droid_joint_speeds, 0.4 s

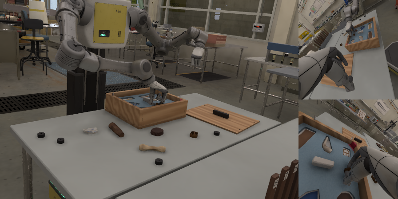R joints 55 35 -83 112 40 -45 28, 509 58 76, 0 2 -100, 34 94 2, 4, tips 17 36 122, 19 64 124, 7 49 67, -11 47 60. L joints -18 55 31 128 92 -88 -37, 376 484 212, 0 0 -100, -58 82 0, 23, tips 15 -24 123, 17 -78 124, 7 -47 80, -11 -43 71. Torso joints 793. Base. Camera 1464 -913 529, -69 66 -30, 66 74 10

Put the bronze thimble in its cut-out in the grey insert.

[0.00, 0.00, 0.00, 0.00, 0.00, 0.00, 0.00, 0.94, 0.000, -0.020, 0.006, -0.002, 0.015, 0.005, 0.000, 0.000, 0.000, 0.000, 0.000, 0.000, 0.00, 0.00, 0.00, 0.00, 0.00, 0.00, 0.00, 0.78, 0.000, 0.000, 0.000, 0.000, 0.000, 0.000, 0.000, 0.000, 0.000, 0.000, 0.000, 0.000, 0.000, 0.000, 0.000, 0.000]
